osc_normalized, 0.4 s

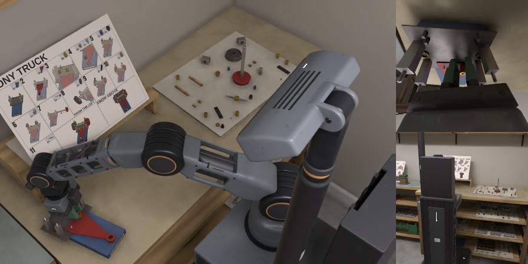R 514 331 46, -17 -10 -98, 50 -86 0, 16. Base. Camera -204 616 1186, 43 -49 -76, -75 -66 0

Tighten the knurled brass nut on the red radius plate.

[-0.076, -0.033, 0.016, 0.000, 0.000, 0.000, 0.66, 0.000, 0.000, -0.001]
